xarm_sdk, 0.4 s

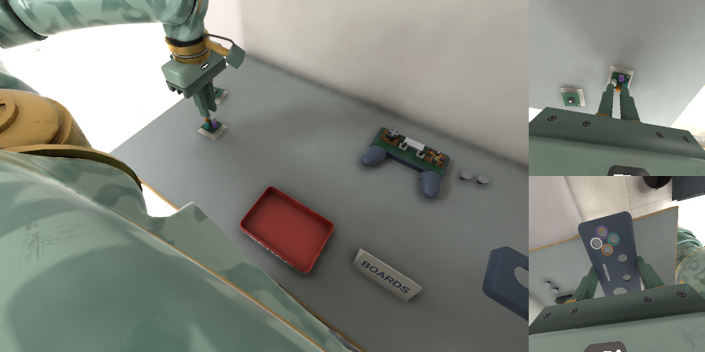R 384 -205 106, -1 1 -100, -100 -8 1, 65. L 349 396 59, 1 -1 -100, -99 -17 -1, 13. Base. Head 42 58. Camera 150 46 397, 39 35 -85, 67 -74 0
right.set_servo_cartesian([384.2, -205.0, 106.5, 179.7, 0.4, -85.2])
right.set_gripper_position(500)
left.set_servo_cartesian([349.5, 395.6, 59.5, -179.5, -0.4, -80.5])
left.set_gripper_position(100)
base.move(0.0, 0.0, 0.0)
head.move(42.4, 58.3)

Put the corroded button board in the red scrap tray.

right.set_servo_cartesian([384.9, -205.3, 106.1, 179.6, 0.4, -85.2])
right.set_gripper_position(423)
left.set_servo_cartesian([397.9, 313.1, 63.6, -179.7, -0.3, -81.5])
left.set_gripper_position(339)
head.move(42.3, 58.3)
